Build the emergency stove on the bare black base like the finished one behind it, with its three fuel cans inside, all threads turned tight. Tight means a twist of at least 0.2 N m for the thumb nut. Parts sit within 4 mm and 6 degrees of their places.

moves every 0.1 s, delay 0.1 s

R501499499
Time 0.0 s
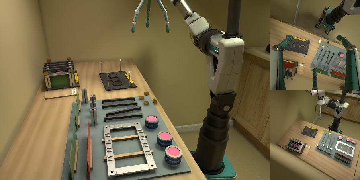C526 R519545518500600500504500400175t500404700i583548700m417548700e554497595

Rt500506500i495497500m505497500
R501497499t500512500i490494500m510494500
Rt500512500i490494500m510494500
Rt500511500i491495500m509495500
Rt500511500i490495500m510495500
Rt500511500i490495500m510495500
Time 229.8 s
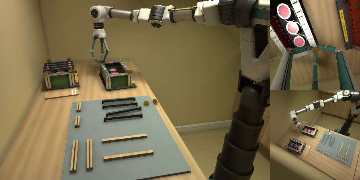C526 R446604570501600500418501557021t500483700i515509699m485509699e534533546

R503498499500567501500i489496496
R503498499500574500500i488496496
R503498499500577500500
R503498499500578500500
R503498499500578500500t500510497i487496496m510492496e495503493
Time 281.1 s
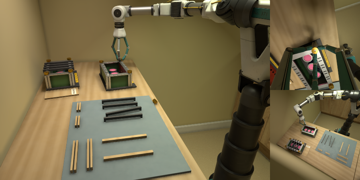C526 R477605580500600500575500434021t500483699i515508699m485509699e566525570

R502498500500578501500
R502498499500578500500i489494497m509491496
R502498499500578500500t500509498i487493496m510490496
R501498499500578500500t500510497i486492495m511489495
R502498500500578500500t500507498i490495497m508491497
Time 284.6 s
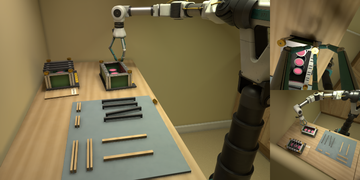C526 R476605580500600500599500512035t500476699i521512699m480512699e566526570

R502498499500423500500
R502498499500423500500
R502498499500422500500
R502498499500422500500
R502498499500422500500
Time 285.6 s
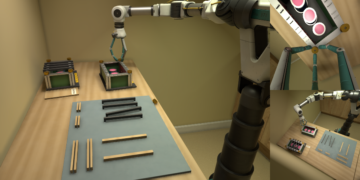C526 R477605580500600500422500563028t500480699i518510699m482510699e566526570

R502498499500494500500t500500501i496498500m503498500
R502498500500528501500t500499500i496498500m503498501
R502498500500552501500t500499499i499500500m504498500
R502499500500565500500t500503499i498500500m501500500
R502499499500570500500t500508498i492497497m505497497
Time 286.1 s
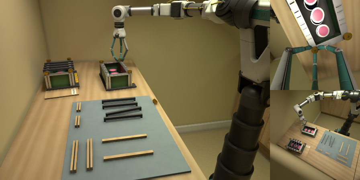C526 R476605580500600500426500567024t500480700i516508700m485509700e566525570

R502499499500571500500t500512497i488493495m510493495
R502498499500571501500t500509497i489494496m509493496
R502498499500571501500i491494497
R501498499500572501500t500508498
R501498499500572500500
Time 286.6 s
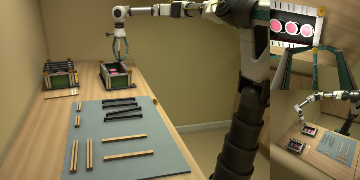C526 R477605580500600500517500599021t500482699i514509699m486509699e566525570

R501498499500572500500
R501498499500572500500t500510497i490494496m511492496
R501498499500572501500i488493496m512491496
R501498500500571501500t500511497i487491495m514490495
R501498500500559500500
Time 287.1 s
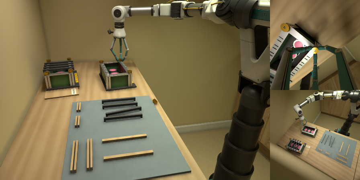C526 R477605579500600500596500527021t500483699i513509699m486510699e566525570

R501498500500537500500
Rm513490495
R502498500501506500500
hold
hold
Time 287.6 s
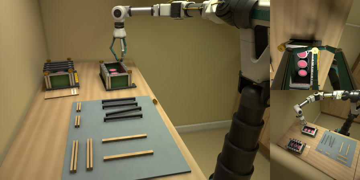C526 R477605579500600500599500484021t500483699i513509699m486510699e566526570

hold
R502498500500511501500t500513496i485489494m516488494
R501498500500523501500t500517494i480486491m521486491
R501498500500532500500i479486491m522485491
R501498500500535500500t500517494
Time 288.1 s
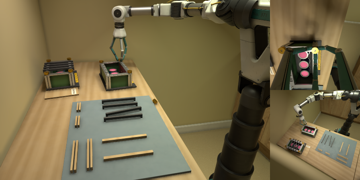C526 R476605579500600500595500469020t500484699i513509699m486510699e566526570

R502498500500536500500
R502498500500536500500
R502498500500536500500
R502498500500536500500
R502498500501536500500
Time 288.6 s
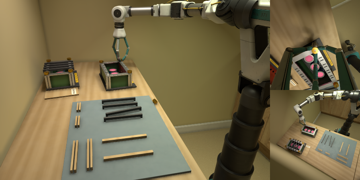C526 R476605579500600500567500426020t500484699i513510699m487510699e566526570

R502498500501536500500
R502498500500536500500
R502498500500536501500
R502498500500536501500
R502498500500536500500
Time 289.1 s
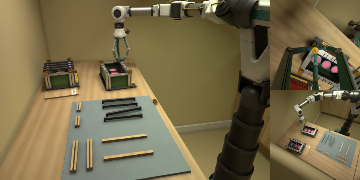C526 R476605579500600500527500404020t500484699i513510699m487511699e566526570

R502498500500536500500
R502498500500536500500
R502497500501536500500m520483491
R502497500501536500500
R502498500500536500500
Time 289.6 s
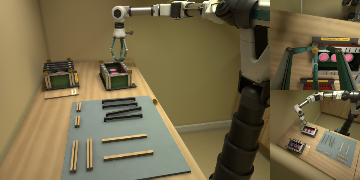C526 R476605580500600500476500403020t500484699i514509699m488511699e566526570

R502498500500537500500
R503498499500537500500i476489490m518482491
R503498499500536500500
R503498498500536500500i473492490m516483491
R503498498500535500500
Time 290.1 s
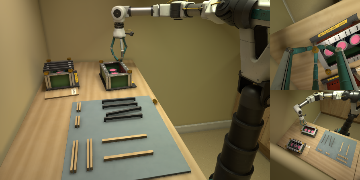C526 R476605580500600500431500428020t500484699i517507700m489510699e566526570

R503498498500529500500
R503498498500521500500
R502497498500516501500i471495490m515482492
R501498499501513501500
R501498499500513501500i471497490m516480491
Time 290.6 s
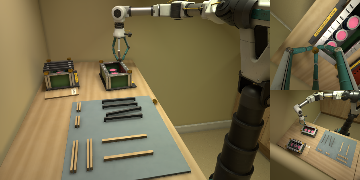C526 R477605580500600500409500459020t500484698i516505699m488511699e566526570

R501498499500512500500
R501498500500512500500i471500490m515478491
R501498500500512500500i471501490m514478491
R501497500500513501500i471502490m513477491
R502499499500499500500i470503491m513476492
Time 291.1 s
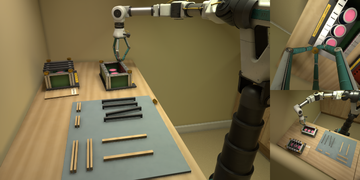C526 R477605579500600500403500477019t500485698i516504699m489512699e566526570

hold
Ri471503491m513475492
hold
Rm513474491
Rt500513496i479498493m514483493
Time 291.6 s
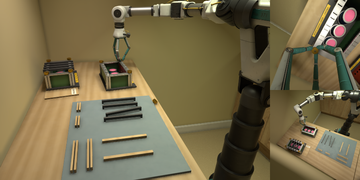C526 R477605579500600500403500474019t500485698i514504699m487512699e566526570

Rt500505499i491501498m504492498
Rt500499500i500501500m500501500
Rt500499500i501501500m499501500
Rt500498500i501502500m498501500
Rt500498500i501502500m498500500
Rt500495500i504505500m495501500
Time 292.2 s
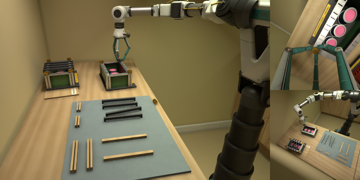C526 R477605579500600500403500474025t500482699i518505699m485514699e566526570

Rt500495500i505507500m495500500
Ri504508500m495499500
R502498499t500498501i503507500
R502497499
R502489498
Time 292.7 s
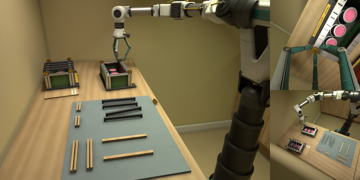C526 R477605579500600500403500475037t500476699i523515699m480513699e566526570

R503479496t500497500i501500500m497501500
R508466488500498500500t500494500i503500500m495502500
R514458477500496500500
R523459460500488501500
R531468445500480500500
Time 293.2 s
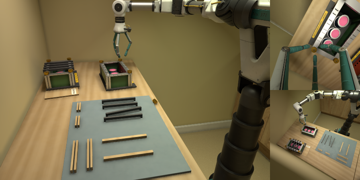C526 R479595575500600500404500472046t500471700i526515699m475515700e568521571

R538482432500470500500
R541496425499462499500
R542506424499457499500
R542513424499454499500
R541517425499454499500e504498501
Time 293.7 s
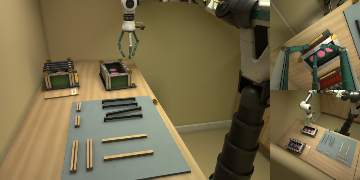C526 R494590547500600501428501431046t500470700i526515699m475515700e578503573

R540519425499454500500e499507501
R540521426499454500500
R540521426499453499500
R540521426499453499500
R540521426499454499500
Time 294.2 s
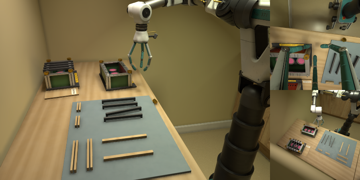C526 R510599517500600501487501401046t500470700i526515699m475515700e577506573

R540521426499457500500
R539521427500461500500
R535523433500470500500
R530525442500480500500
R522525459500489500500
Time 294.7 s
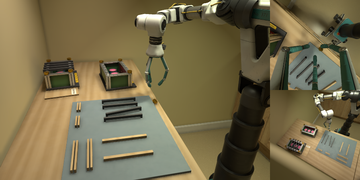C526 R525609487500600500542500409047t500470700i526515699m475515700e564532568

R514522476
R507515489
hold
hold
hold
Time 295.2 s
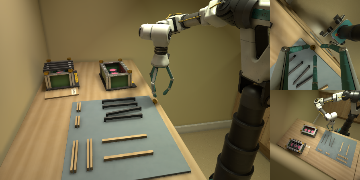C526 R529616479500600500548500412047t500470700i526515699m475515700e559546562

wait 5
R501499499
hold
hold
R500506499
R500512499
R501520499
R501523499t500503500i498499500m502498500
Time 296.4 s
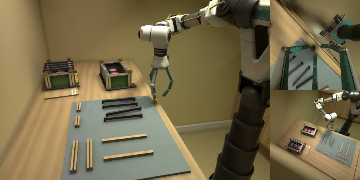C526 R529620479500600500547500412047t500470700i526515699m475515700e559547562

R501521499t500509500i493496500m507496500
R501516499t500511500i490494500m509495500
R501509499t500504499i495497499m506497499
Rt500501500i500499500m501499500
Rt500501500i501500500m500499500
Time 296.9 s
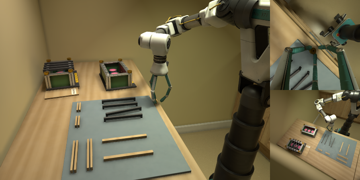C526 R529626479500600500548500412029t500479699i518510699m482511699e560549561

Rt500506499i495497499m505497499
hold
Rt500504499m506496498
Ri498499500
Rm504494498
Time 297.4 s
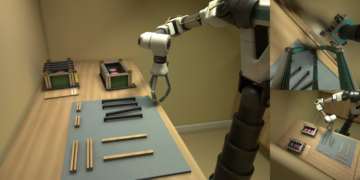C526 R529626479500600500548500412023t500481699i514508698m484511699e560549561

R501495499m503495499
R501489499
R499484499
R494483499
R488486498
